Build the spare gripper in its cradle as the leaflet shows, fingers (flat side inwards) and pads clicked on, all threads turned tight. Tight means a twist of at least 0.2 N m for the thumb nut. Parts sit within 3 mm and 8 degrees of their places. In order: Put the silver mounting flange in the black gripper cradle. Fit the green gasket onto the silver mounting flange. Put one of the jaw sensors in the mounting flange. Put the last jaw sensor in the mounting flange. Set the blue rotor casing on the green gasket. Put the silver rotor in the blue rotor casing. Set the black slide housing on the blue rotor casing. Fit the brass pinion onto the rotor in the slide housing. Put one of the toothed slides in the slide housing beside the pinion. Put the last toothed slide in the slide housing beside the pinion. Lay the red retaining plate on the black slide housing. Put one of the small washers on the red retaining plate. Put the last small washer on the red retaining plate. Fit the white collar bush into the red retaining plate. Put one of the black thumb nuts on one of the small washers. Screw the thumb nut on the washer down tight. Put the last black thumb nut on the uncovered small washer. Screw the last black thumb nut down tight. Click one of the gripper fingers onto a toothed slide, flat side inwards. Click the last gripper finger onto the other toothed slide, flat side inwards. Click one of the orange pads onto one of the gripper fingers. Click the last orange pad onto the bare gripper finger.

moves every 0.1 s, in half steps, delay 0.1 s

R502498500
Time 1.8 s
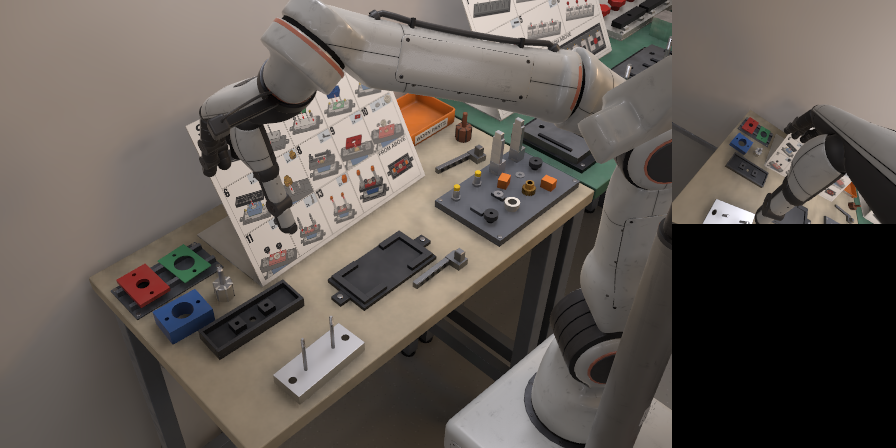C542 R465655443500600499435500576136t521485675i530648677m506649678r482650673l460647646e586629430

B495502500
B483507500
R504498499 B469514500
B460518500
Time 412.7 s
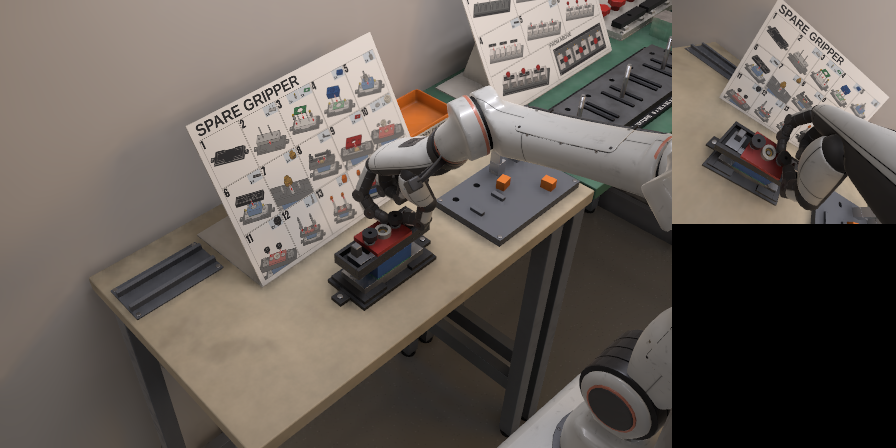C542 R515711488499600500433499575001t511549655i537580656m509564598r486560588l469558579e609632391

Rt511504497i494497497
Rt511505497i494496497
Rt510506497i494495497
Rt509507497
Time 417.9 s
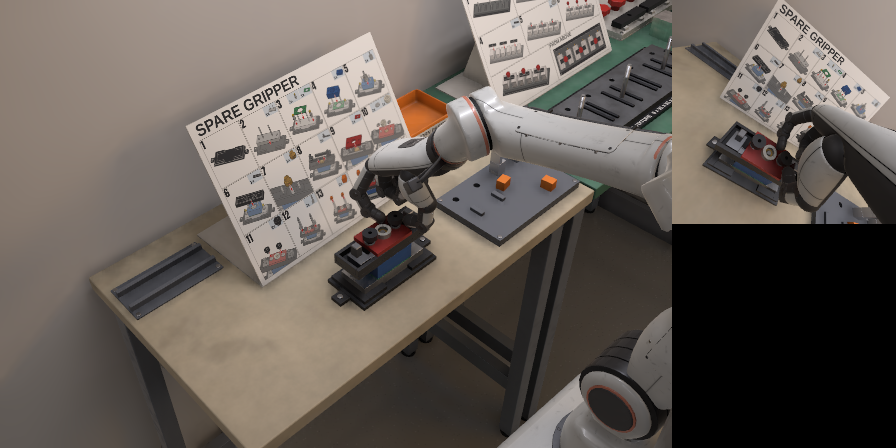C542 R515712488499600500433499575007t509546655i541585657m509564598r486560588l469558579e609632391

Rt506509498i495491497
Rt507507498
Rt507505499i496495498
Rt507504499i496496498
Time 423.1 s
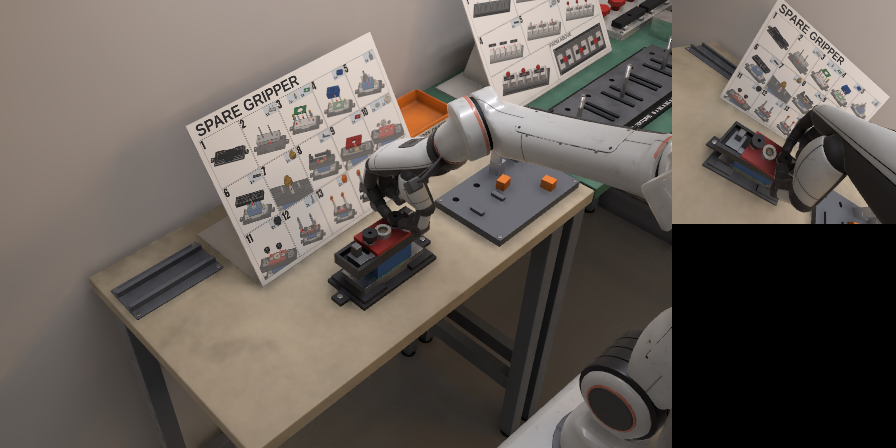C542 R515712488498600500433499575010t525543655i526586657m509564598r486560588l469558579e609632391

Rt497497500i502504500
Rt491499500i509501500
Rt486504500i514496500
Rt485507500i513494500
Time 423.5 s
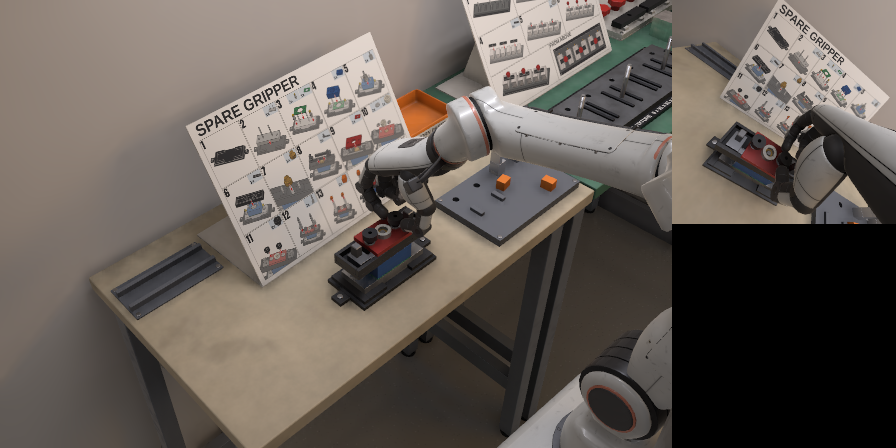C542 R515712488499600500433499575015t519540655i531590657m509564598r486560588l469558579e609632391

Rt491507500i507493500
Rt499508499i500493499
Rt505509498i496491498
Rt507509498i495491497
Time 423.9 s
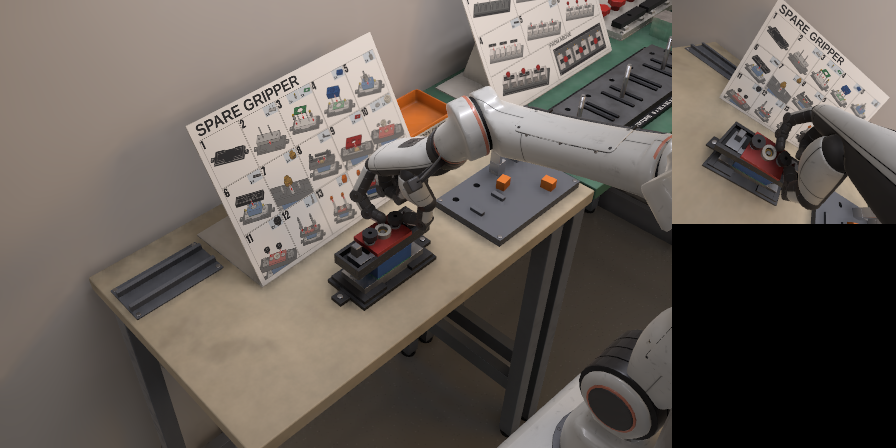C542 R515712488499600500433499575002t509549655i540581656m509564598r486560588l469558579e609632391

Rt507505499i496495498
Ri496496498
Rt508503498i495497498
Rt509503497i494497497
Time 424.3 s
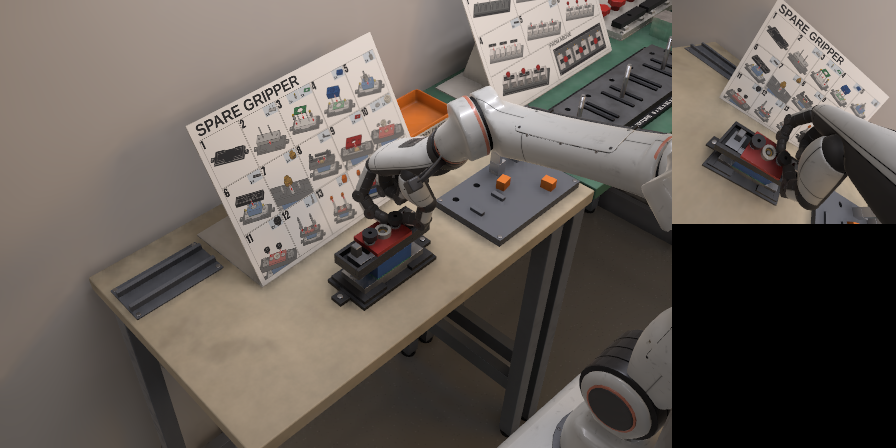C542 R515712488498600500433499575001t511550655i538580657m509564598r486560588l469558579e609632391

Rt511503497i494497497
Rt511504497i493497497
Rt511506497i494496497
Rt510507497i495495497
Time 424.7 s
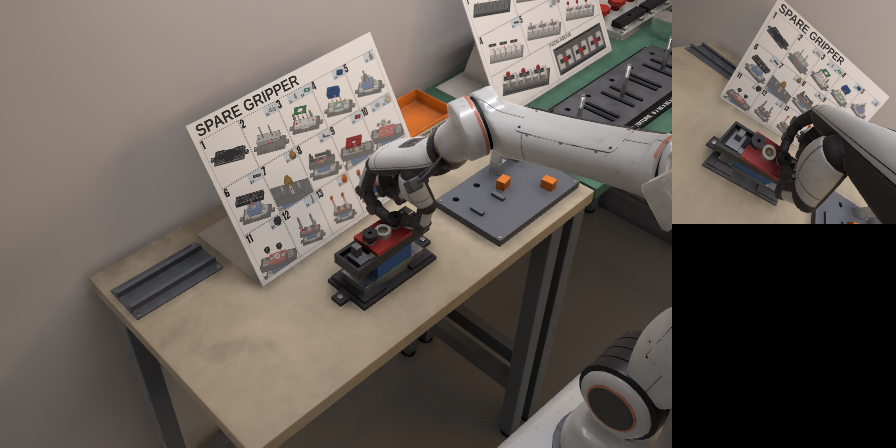C542 R515712488498600500433499575007t518545655i530584657m509564598r486560588l469558579e609632391

hold
Rt503498500i498503500
Rt502496500i499505500
R500500500t500496500i501505500
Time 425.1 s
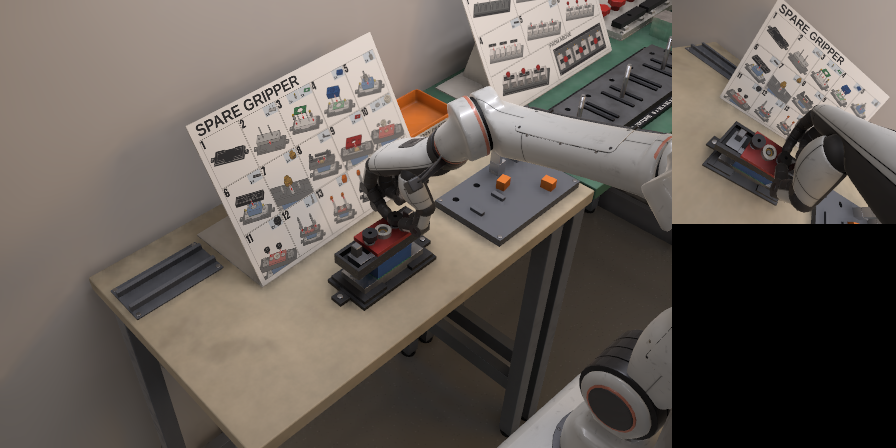C542 R515712488498600500433499575010t525543655i526586656m509564598r486560588l469558579e609632391

Rt494498500i506502500
Rt487502500i512498500
Rt484506500i514494500
Rt488507500i509494500
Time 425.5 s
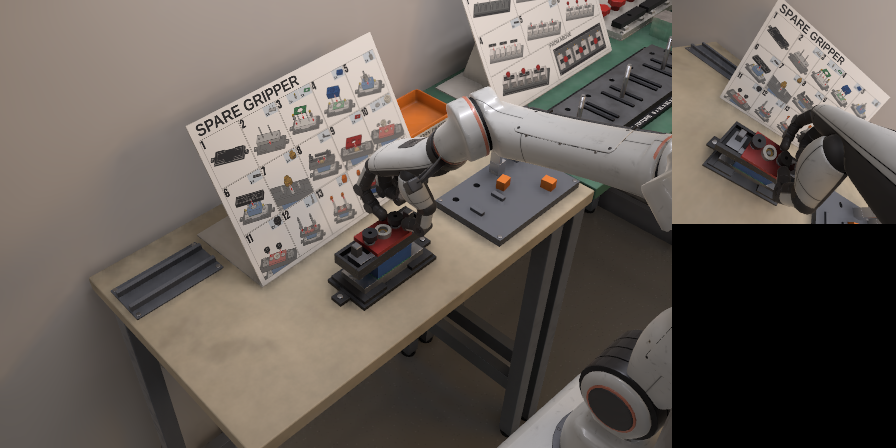C542 R515712488499600500433499575013t516542655i535588657m509564598r486560588l469558579e609632391

Rt496507499i503493499
Rt503508498i497492498
Rt507509498i495491497
Rt507506499
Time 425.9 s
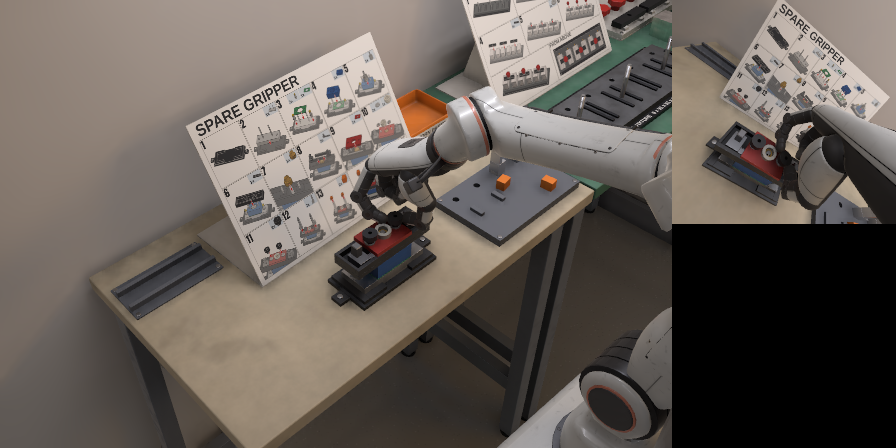C542 R515712488499600500433499575001t509550654i539579656m509564598r486560588l469558579e609632391

Rt507505499i496496498
Rt507504498i495496498
Rt509503498i495497498
Rt510503497i494497497
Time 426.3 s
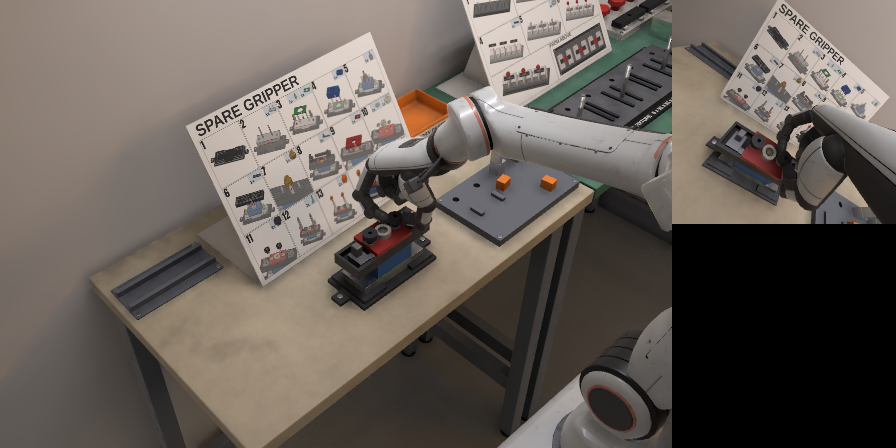C542 R515712488498600500433499575001t512549655i537580656m509564598r486560588l469558579e609632391

Rt511504497i494497497
Rt511505497i493496497
Rt510506497i494495497
Rt509507497
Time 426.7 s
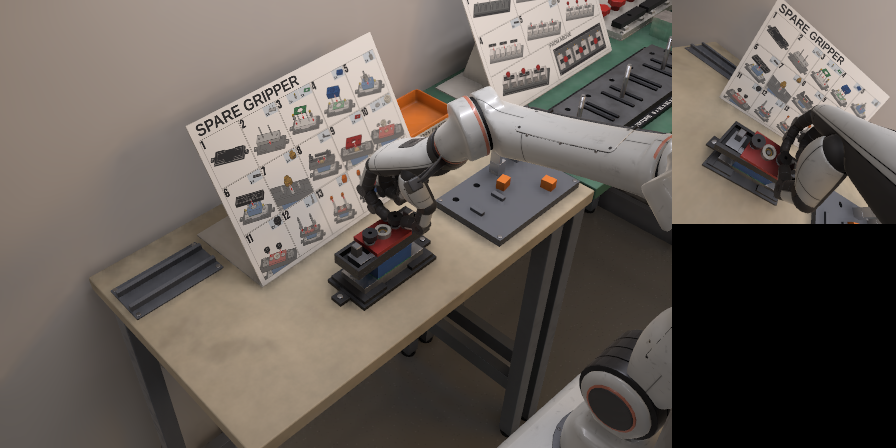C542 R515712488498600500433499575008t520545655i529584656m509564598r486560588l469558579e609632391

Rt505507498i499495498
Rt503502499i500500499
Rt501497500i500505500
Rt501496500i500505500
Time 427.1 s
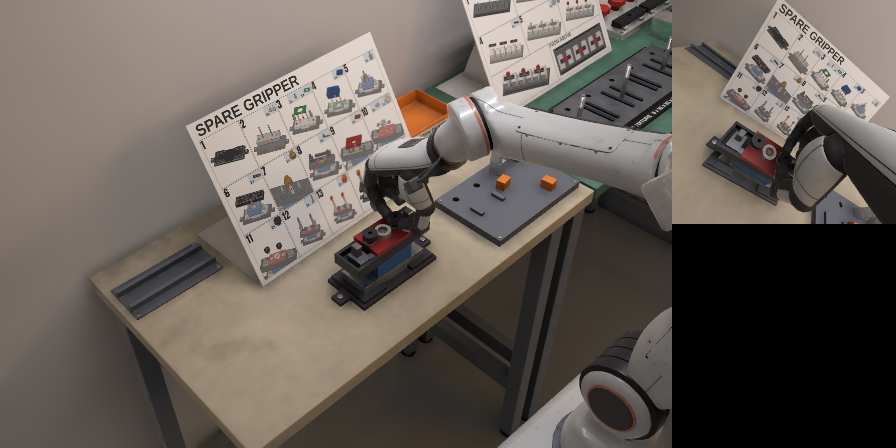C542 R515712488498600500433499575009t525544655i526585656m509564598r486560588l469558579e609632391

hold
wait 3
Ri500501500m500499502
Rt499501500i499502500m500498506r500498504l500499502
Ri499502500m500499507r500497505
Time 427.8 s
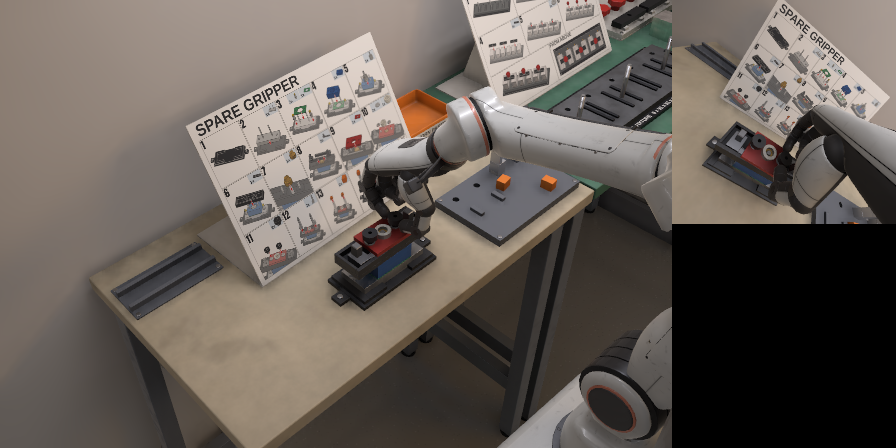C542 R515712488499600500433499575015t525540655i526590656m509564598r486560588l469558579e609632391

Rt499505499i499497500m500499505l501497505
Rt500506499i500495500
Rt500505500
Rt500499500i501495500
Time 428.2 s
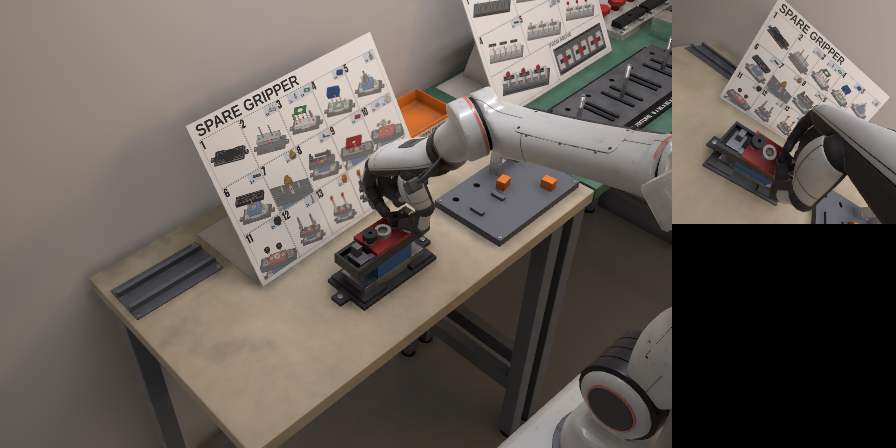C542 R515712488499600500433499575011t524543655i525589657m509562605r486557593l470555584e609632391

Ri501495500
Rt500499499i500499499
Rt500503499i500499499m500500499l500500499
Rt500506498i500497498m500500496r500501497l500501497
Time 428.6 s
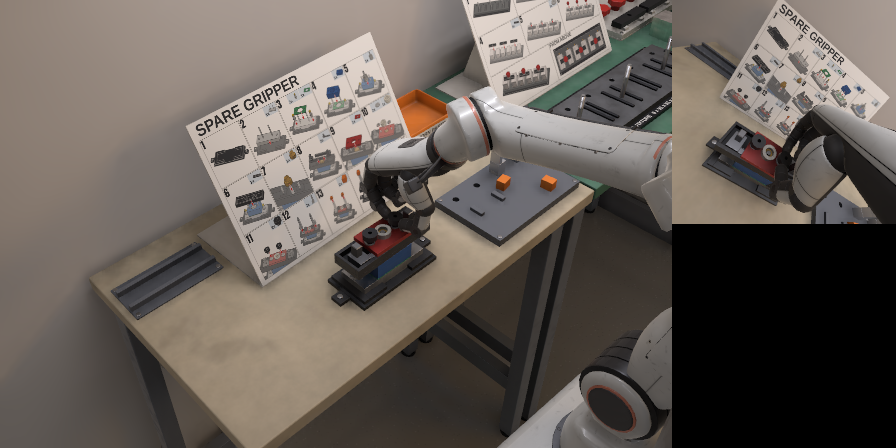C542 R515712488499600500433499575010t524542655i525585657m509562605r486557593l470555585e609632391

Rt501507498i501495498m500500495r500500496l501501496
Rm500500495r500500496l501501496
Rt501507498i501494498m500500495r500500496l501501496
Rm500500496r500500496l501501497
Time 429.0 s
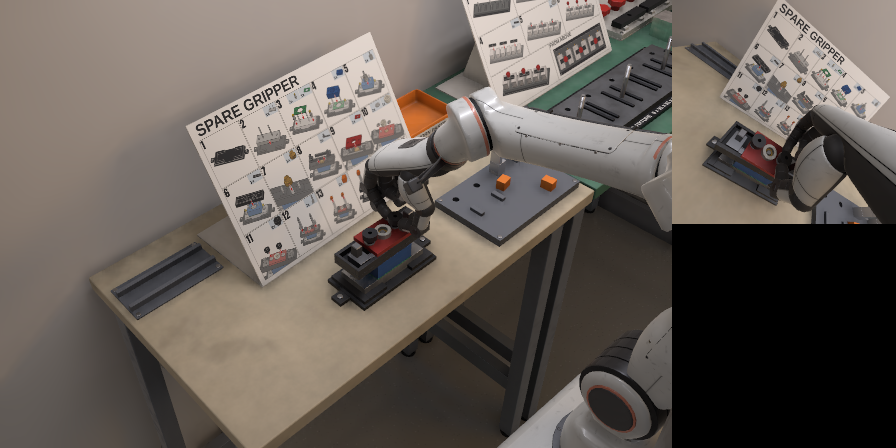C542 R515712488499600500433499575008t524544654i525585656m509562601r486557590l470556581e609632391

Rm500500496r500501496l501501497
Rm500500496r499501496l500501497
hold
Rm500500496r499501496l500501497
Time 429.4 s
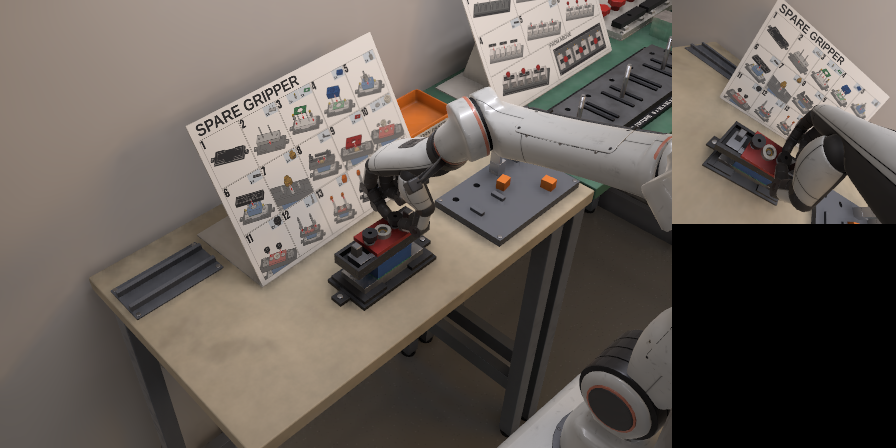C542 R515712488499600500433499575008t525544655i525585657m509562595r486557585l470558577e609632391

hold
Rm500501497r500501497l500501497
Rm500502498r500502498
hold
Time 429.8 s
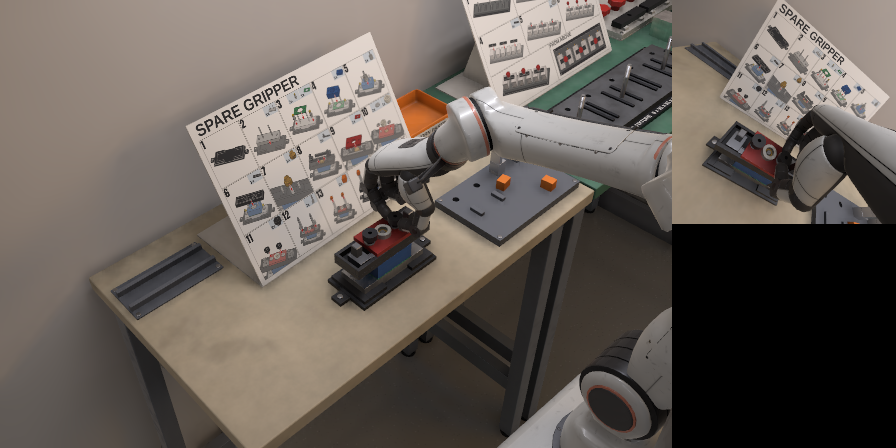C542 R515712488499600501433499575008t525544655i525585657m509562591r486558581l469559574e609632391

hold
Rr499502499
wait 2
Rt500503499i500498499m500500502r500499502l500500501
Rt500496500i500504500m500500503r501498503l500499502
Rt498495500i501505500m500499504r501498504l501499503
Rt493497500i506503500m500499504r500499503l501499503
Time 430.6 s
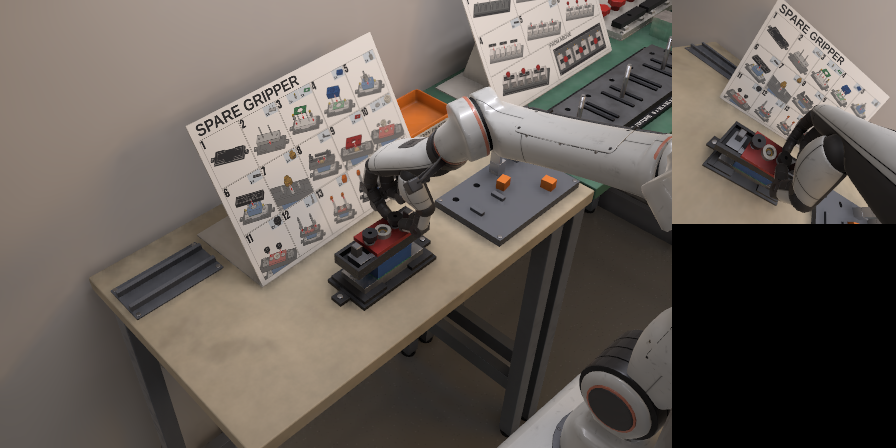C542 R515712488499600501433499575011t524542655i525587657m509564592r486559582l468559574e609632391

Rt488501500i511499500r500500503
Rt486505500i513495500m500500503l501500502
Rt491506500i510494500r500500502l501500502
Rt498507499i503493499m500500502
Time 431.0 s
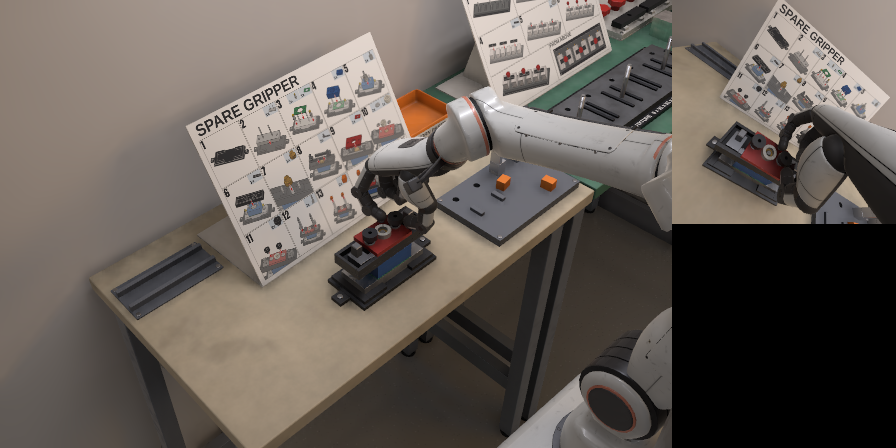C542 R515712488499600500433499575010t511543655i538586657m509563596r486559585l469558577e609632391

Rt504509499i497492498r500499502
Rt506510498i494491497m500500501l500500501
Rt506506499m500500501
Rt506505499i496495498
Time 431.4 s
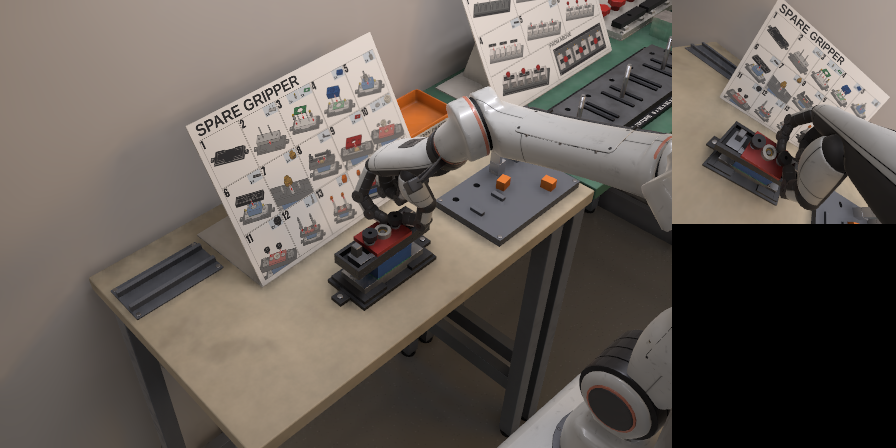C542 R515712488499600500433499575000t511550655i538580656m509563597r486558587l469558578e609632391

Rt507504498i496496497m500500501r500500501
Rt508504498i495496497l501500501
Rt509504497i494496497
Rt510505497i494496497
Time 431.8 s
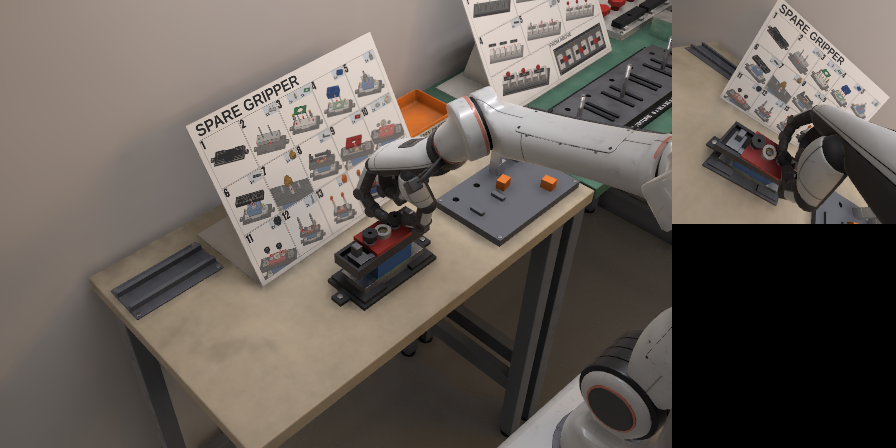C542 R515712488499600500433499575003t514547655i534582657m509563598r486558588l470558579e609632391

Rt510505497i494495497
Rt509507497m500500501
Rt507507497i497494497
Rt503499500i498502500
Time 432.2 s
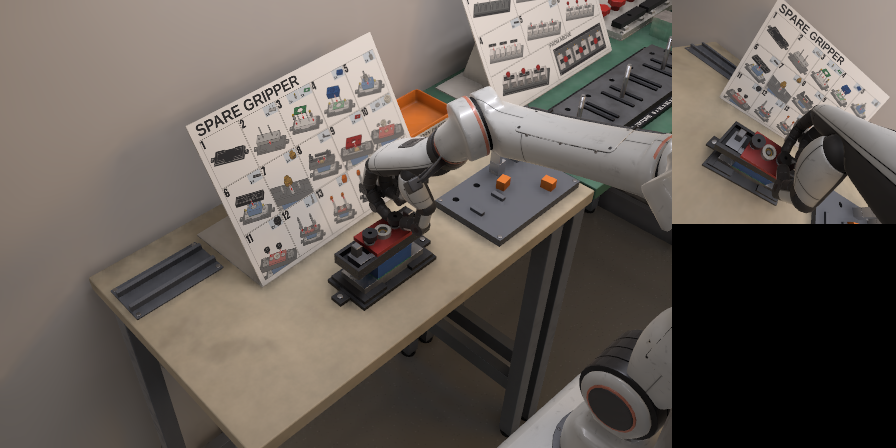C542 R515712488499600500433499575008t521544655i527584657m509563599r486558588l470558579e609632391

Rt502496500i499505500
hold
Rt496497500i504503500
Rt490501500i509499500
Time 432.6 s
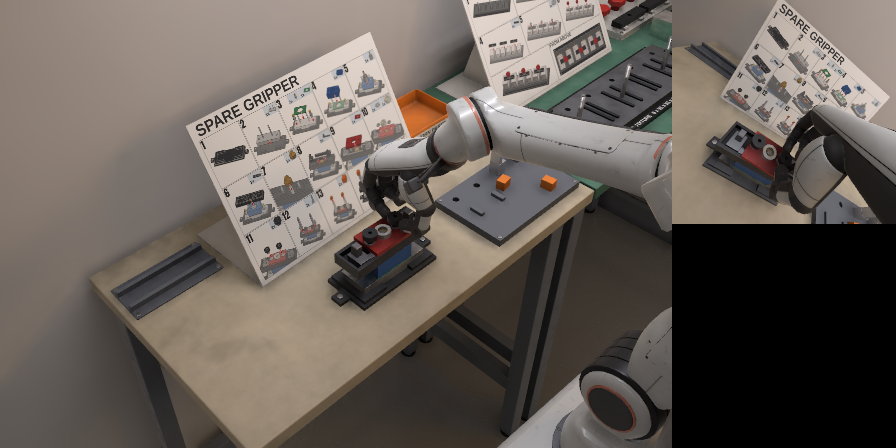C542 R515712488499600500433499575014t524541655i525589657m509563599r486558588l470558579e609632391

Rt486504500i513496500
Rt488506500i512494500
Rt494507499i505494499
Rt502508498i499493498
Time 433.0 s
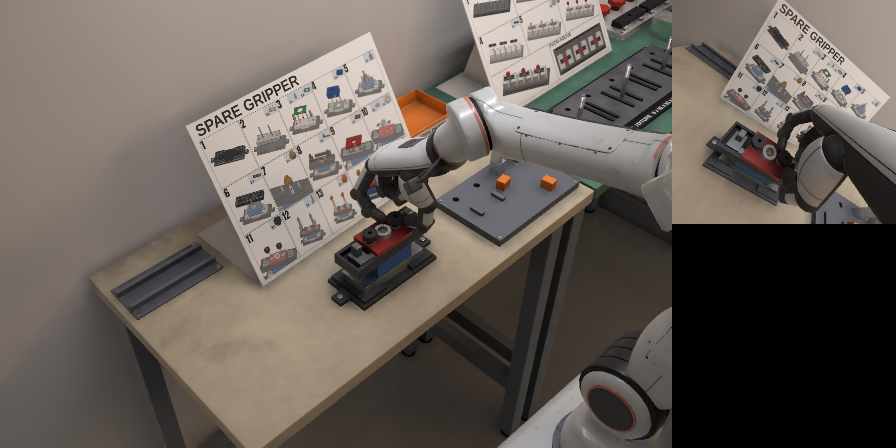C542 R515712488499600500433499575009t510544655i539585657m509563599r486558588l470558579e609632391

Rt506509498i495491497
Rt507507499i495493498
Rt506505499
Rt507504499i496496498
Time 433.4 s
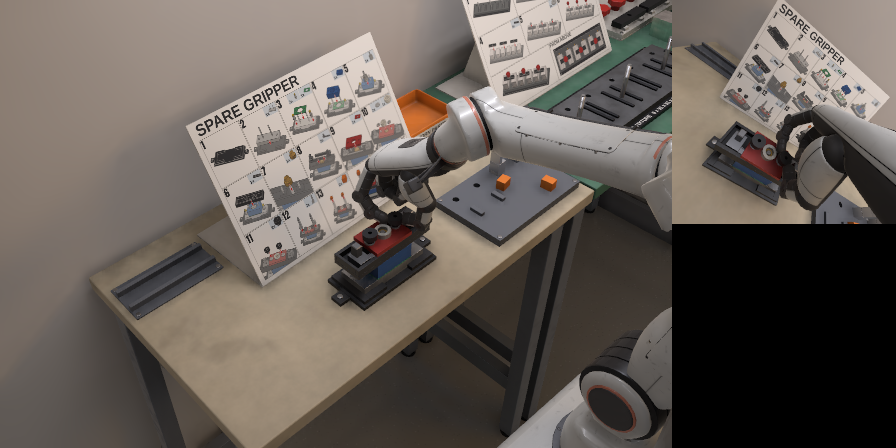C542 R515712488499600500433499575000t511549655i537580656m509563599r486558588l470558579e609632391

Rt508504498i495496497
Rt509504498i495496497
Rt509505497i494496497
Rt510505497i495495497
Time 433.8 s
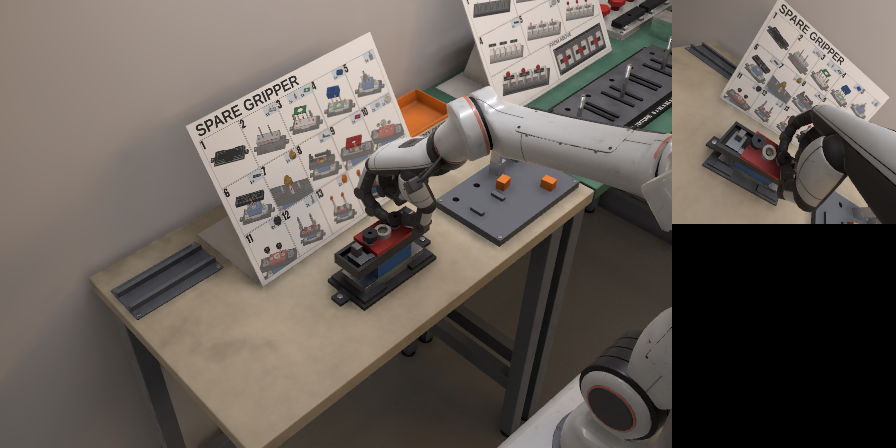C542 R515712488499600500433499575004t515547655i533582657m509563599r486558588l470558579e609632391

Rt510506497i495495497
Rt509507497i496494497
Rt504500500i496501500
Rt502497500i498503500
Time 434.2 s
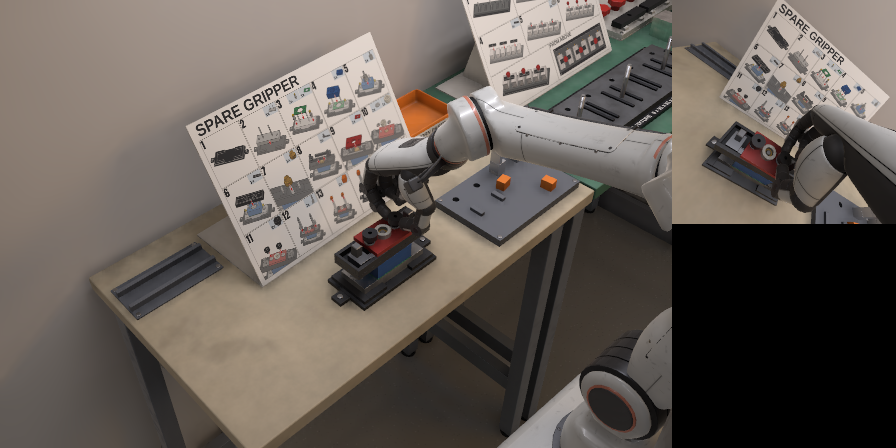C542 R515712488498600500433499575008t523544655i526584657m509563599r486558588l470558579e609632391

Rt501496500i500505500
Rt498497499i502504499
Rt493499500i508501500
Rt488503500i512497500
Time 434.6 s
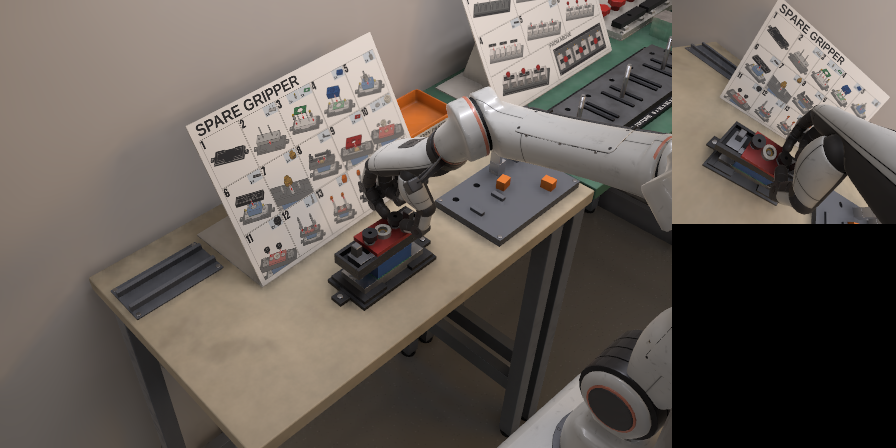C542 R515712488499600500433499575014t523540655i526589656m509563599r486558588l470558579e609632391

Rt487505500i513494500
Rt491506499i507494499
Rt498507499i501493499
Rt504509499i496492498
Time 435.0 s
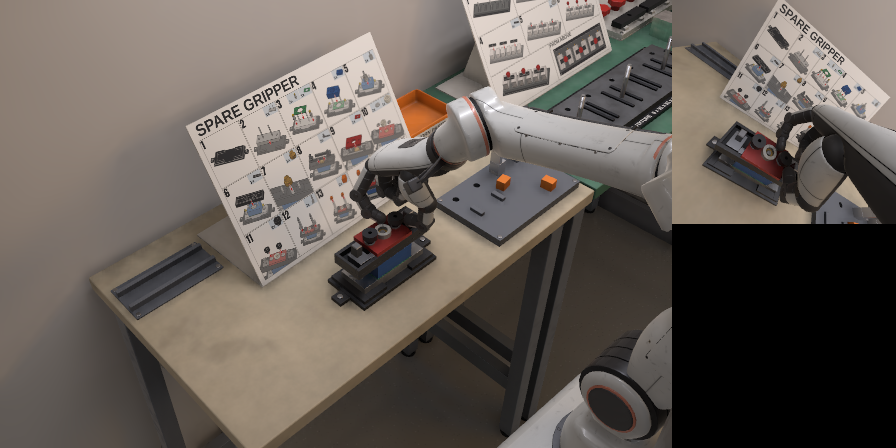C542 R515712488499600500433499575006t509546655i540583656m509563599r486558588l470558579e609632391

Rt506509499i495492498
Rt507506499
Rt507505498
Rt507504498i495496497
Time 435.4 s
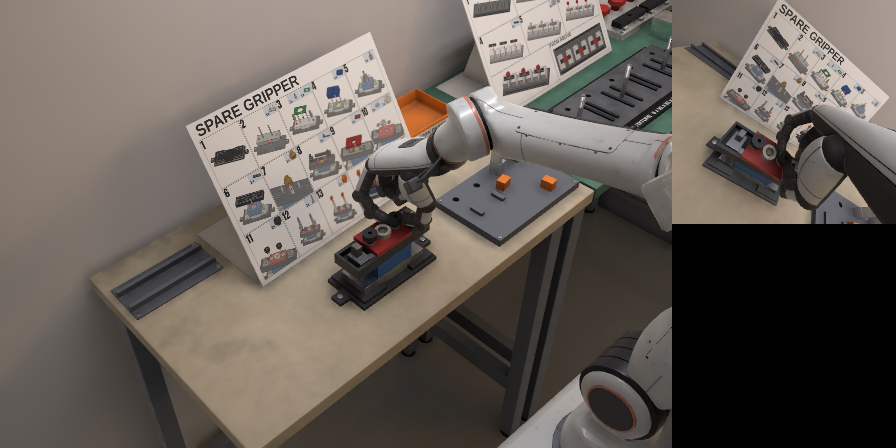C542 R515712488499600500433499575000t511550655i538580657m509563599r486558588l470558579e609632391

Rt508504498i494496497
Rt509504498i493497497
Rt510505497i494496497
Rt510506497i495495497
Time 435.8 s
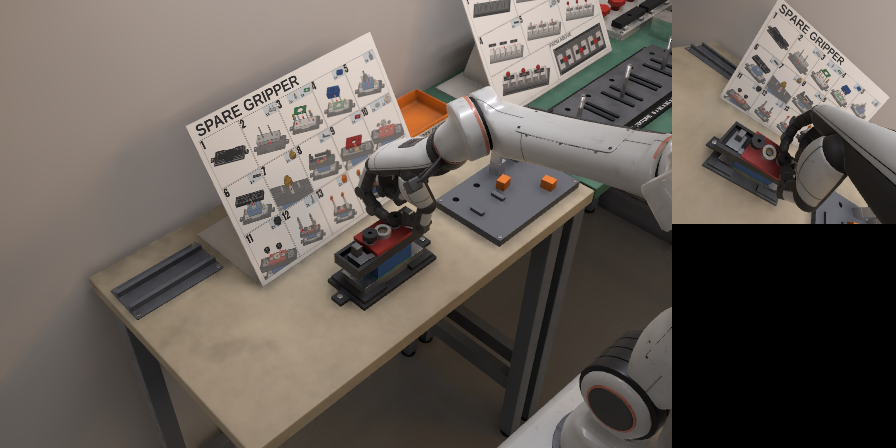C542 R515712488499600500433499575005t516546655i531583657m509563599r486558588l470558579e609632391

Rt509507497i496494497
Rt508507497i498494497
Rt503499499i498502499
Rt502496499i500505500
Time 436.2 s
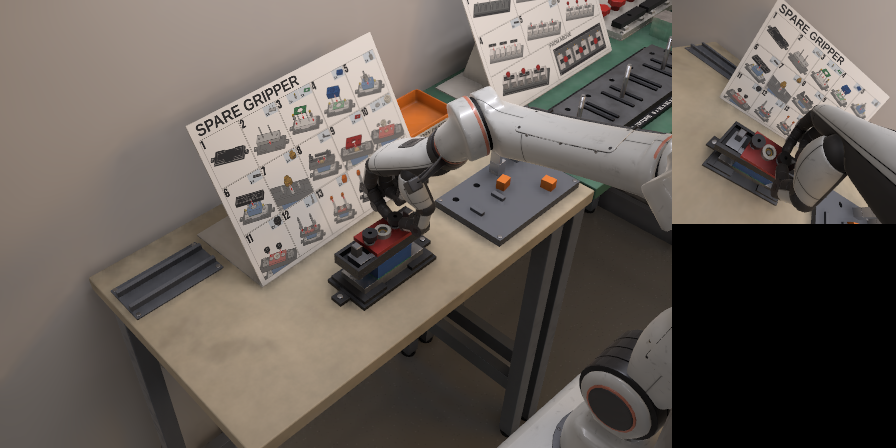C542 R515712488498600500433499575008t523544655i526584657m509563599r486558588l470558579e609632391

Rt500496500i501505500
Rt495498500i505503500
Rt489501500i510499500
Rt486505500i513495500
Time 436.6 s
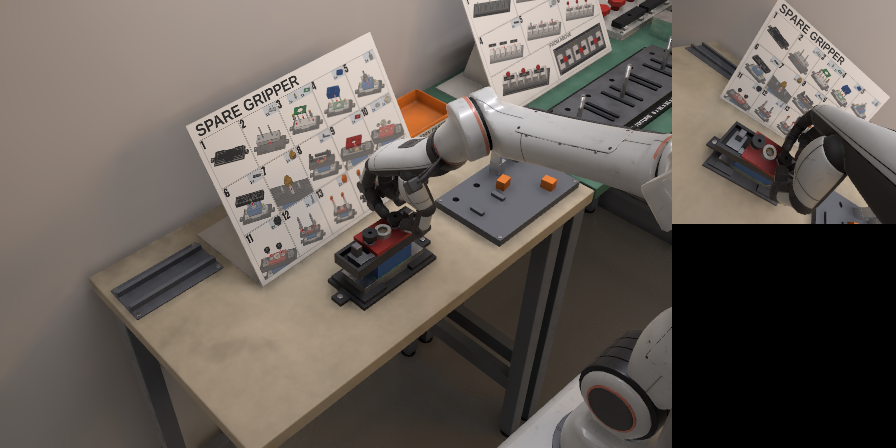C542 R515712488499600500433499575014t522540655i529590657m509563599r486558588l470558579e609632391

Rt489506500i510494500
Rt496507499i504493499
Rt502508499i497492498
Rt506509498i495491497
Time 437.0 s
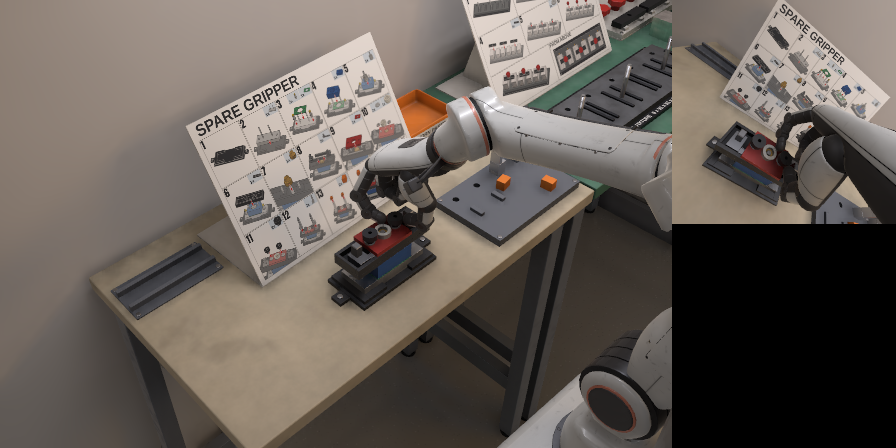C542 R515712488499600500433499575003t509547654i540582656m509563599r486558588l470558579e609632391

Rt506506499
Rt506505499i496495498
Rt507504498
Rt508504498i495496498
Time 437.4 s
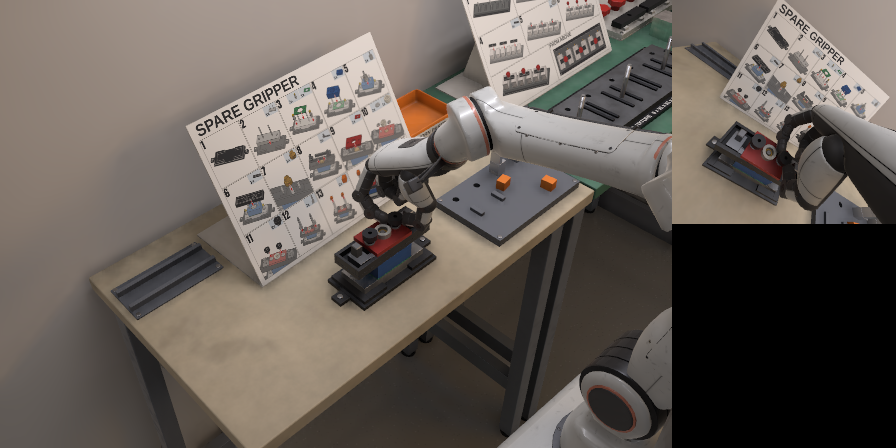C542 R515712488499600500433499575001t512549655i537580656m509563599r486558588l470558579e609632391

Rt509504497i494496497
Rt510504497i494496497
Rt510505497i494496497
Rt509506497i495495497
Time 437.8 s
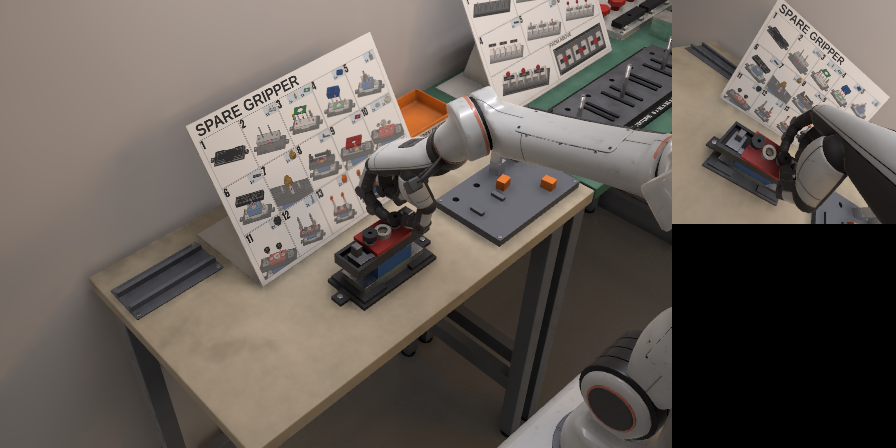C542 R515712488499600500433499575006t517545655i531583657m509563599r486558588l470558579e609632391

Rt508507497
Rt504499500i497501500
Rt503497500i499504500
Rt502496500i500505500
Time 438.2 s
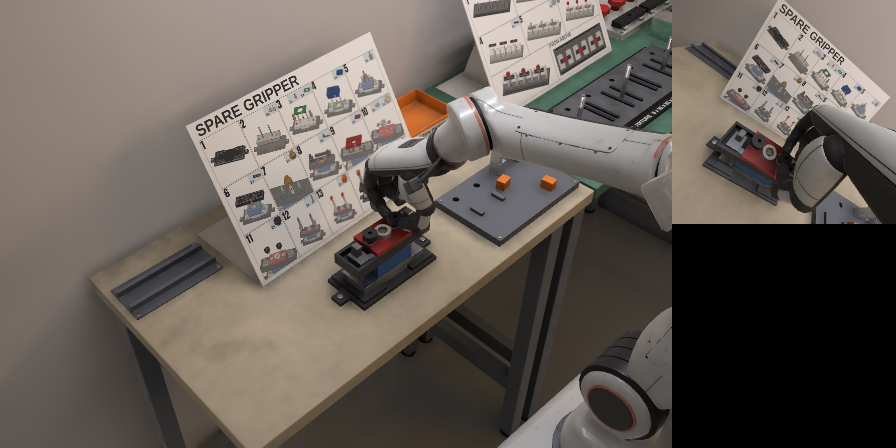C542 R515712488498600500433499575009t523543655i525585657m509563599r486558588l470558579e609632391

Rt497497500i503504500
Rt491500500i508501500
Rt487503500i513497500
Rt487506500i512494500
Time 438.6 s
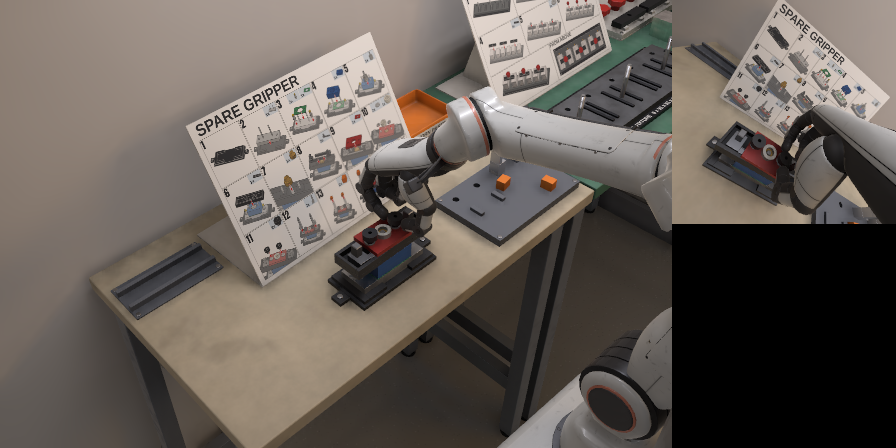C542 R515712488499600500433499575014t518541655i531589657m509563599r486558588l470558579e609632391

Rt493506500i507493500
Rt500508499i500493498
Rt505509498i495491497
Rt506509498i494492497
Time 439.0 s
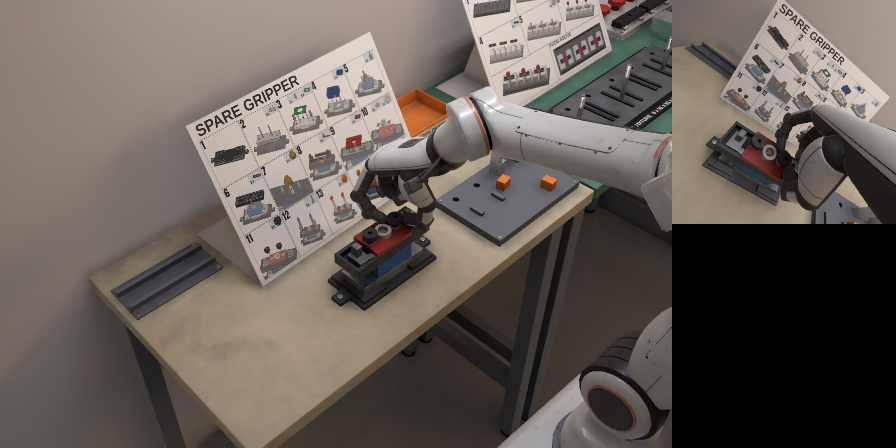C542 R515712488499600500433499575003t509547655i540582657m509563599r486558588l470558579e609632391

Rt507505499i496495498
Ri496496498
Rt508504498i495496498
Rt509504497i495496497
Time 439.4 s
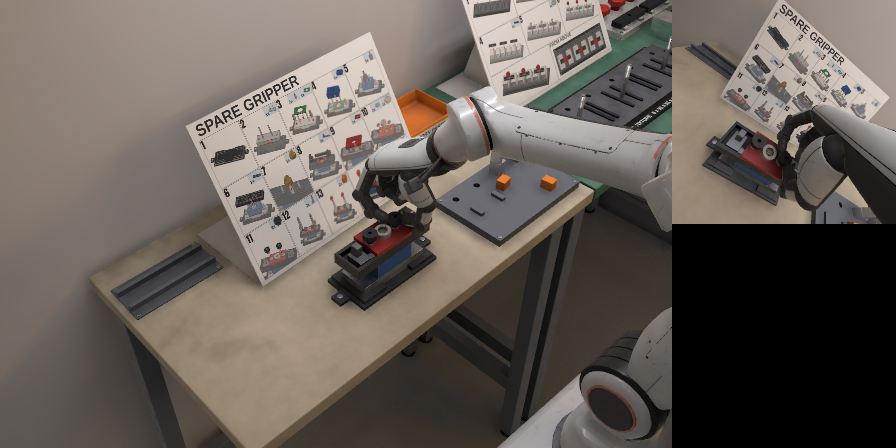C542 R515712488499600501433499575001t512549655i536581657m509563599r486558588l470558579e609632391

Rt510504497i494496497
Rt511505497i495496497
Rt511506497i495495497
Rt510506497i496495497
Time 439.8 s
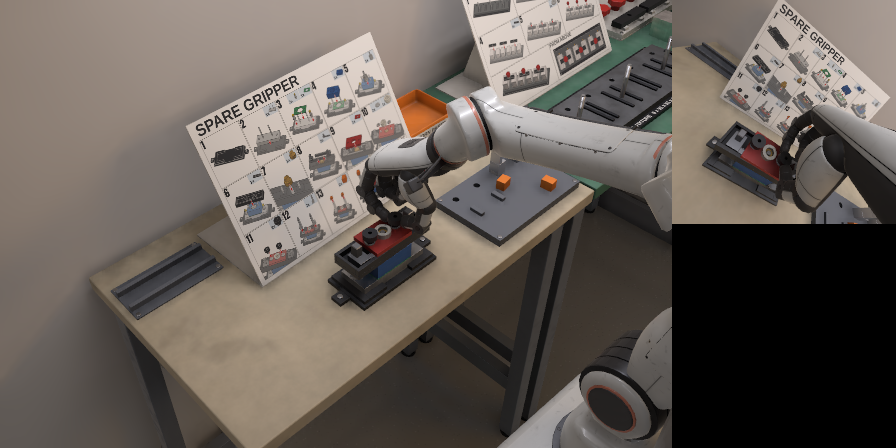C542 R515712488499600500433499574006t518545655i530583657m509563599r486558588l470558579e609632391

hold
Rt505504498i499497498
Rt503499499i500502499
Rt503495500i500505500
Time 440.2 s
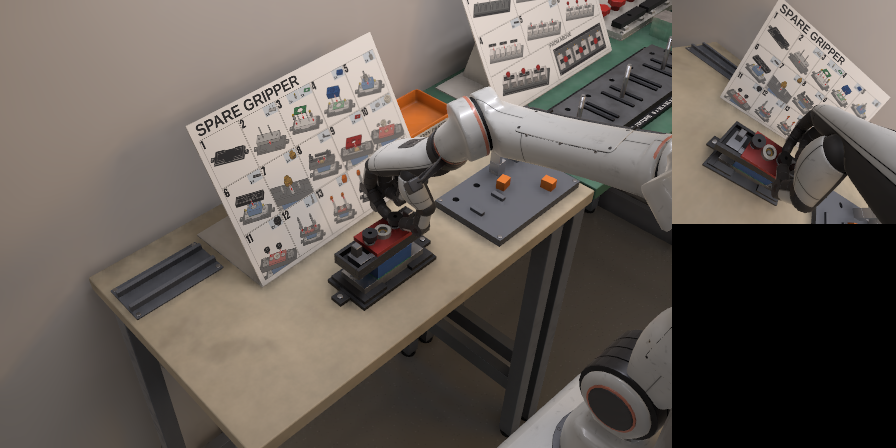C542 R515712488499600500433499574008t522544655i526585656m509563599r486558588l470558579e609632391

Rt502496500
hold
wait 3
Rt500501500i499502500m500499504r500500502l500499501
Rt500502500i499503500m500499506r499500503l500499502
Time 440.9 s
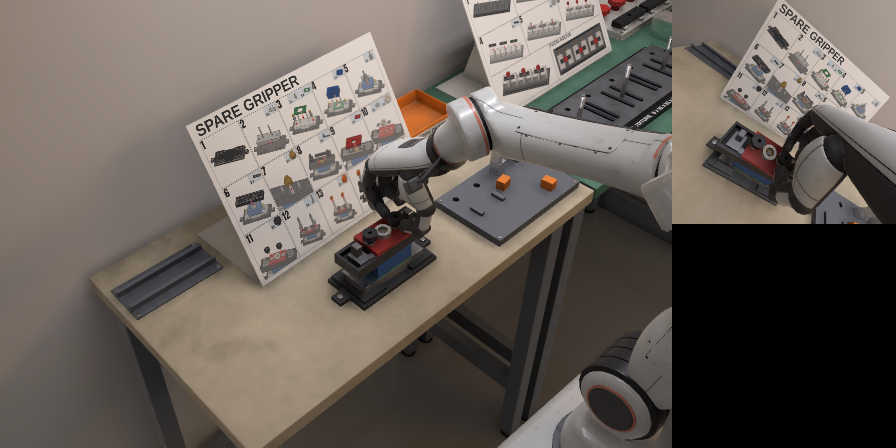C542 R515712488499600500433499575015t525540655i526589656m509563599r486558588l470558579e609632391

Ri499502500l500499502
R502500498500492500500r500500503l500500502
R502498498500478500500r500500503l500500502
R502498500500468498500
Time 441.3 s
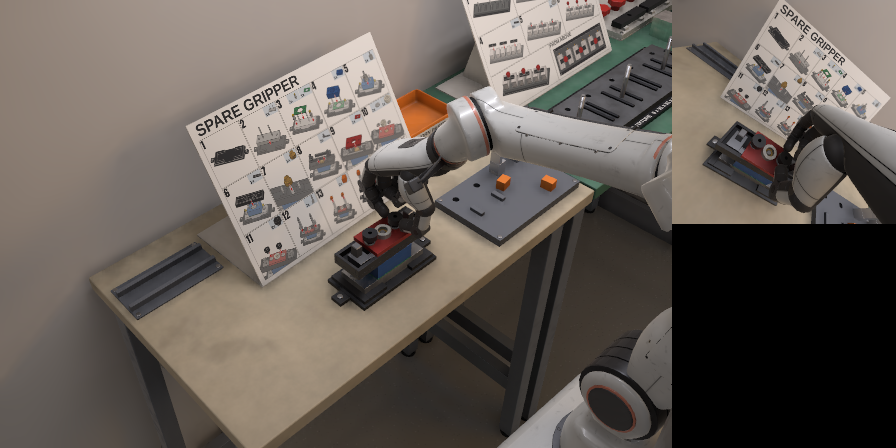C542 R515712488499600500432499573014t525541655i525592657m509562605r486558591l469557582e609632391

R500498500500464500500r500499501l500499502
R500500500500466500500l501499501
R502500502500466500500l501499501
R502500502498466502500
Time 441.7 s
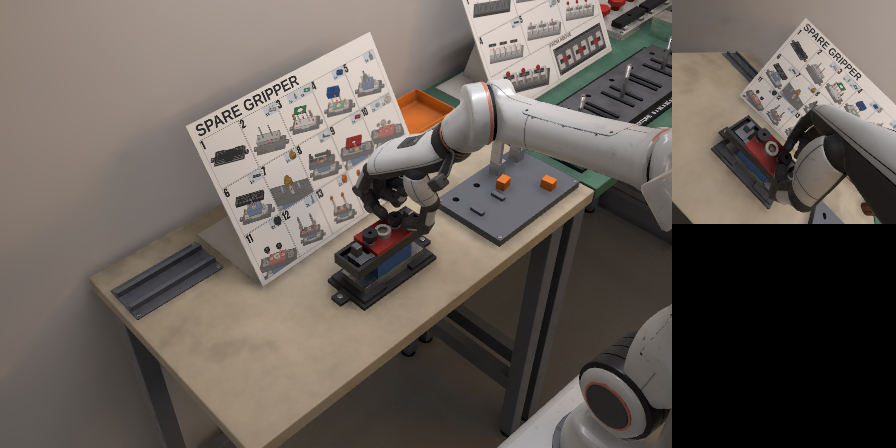C542 R515712488499600501417499556014t525541655i525592657m509562605r486557594l469556584e606631392

R500500500498466502500
R500498500500474500500
R500500500500488500500
hold
